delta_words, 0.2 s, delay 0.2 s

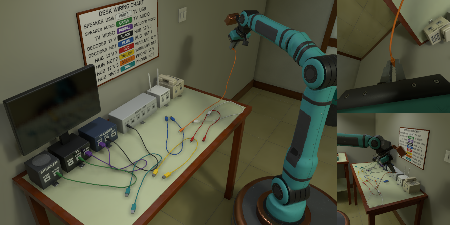R 365 595 1630, -20 84 50, -92 0 -38, 10. Base. Camera 915, 0 54 84, 100 0 0

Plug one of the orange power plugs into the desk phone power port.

R right 2 up 6 away 19 tipaway 1 ccw 1 tipleft 1 close 10 B500500500
